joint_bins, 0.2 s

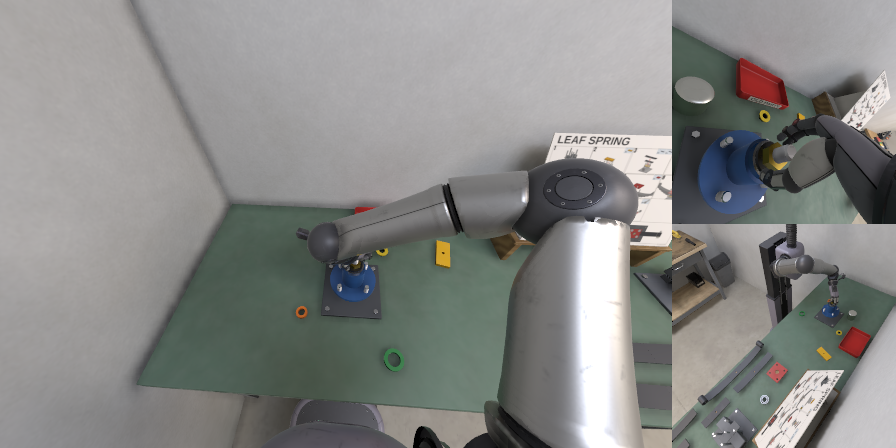R joints 124 15 56 117 84 82 -42, 435 -20 161, 0 0 -100, 73 -68 0, 42, tips 12 12 104, 20 67 105, 5 67 105, -9 34 54. Torso joints 836. Base. Head 4 49. Camera 129 5 646, 66 5 -75, 7 -100 0

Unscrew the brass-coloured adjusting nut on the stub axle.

117 114 130 88 175 154 179 133 128 128 128 128 128 128 128 128 128 128 128 128 128 128 128 128 128 128
